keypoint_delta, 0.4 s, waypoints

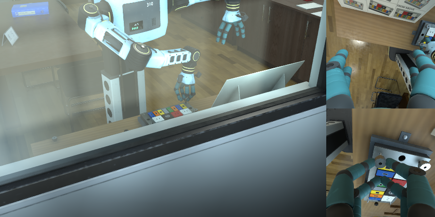R 72 888 1606, -17 98 -13, 63 1 -77, 14, tips 19 -15 131, 19 15 131, -19 6 128, -19 -6 128. L 304 628 1722, 0 100 0, -81 0 -59, 112, tips 19 66 131, 19 -66 131, -19 -66 131, -19 66 131. Base. Camera 966, -1 51 86, 100 3 0

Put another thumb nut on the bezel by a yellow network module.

R499506501511501486493501509t500510496i500483493m500493497r500507497 L500500500500501500500500500 B501500500
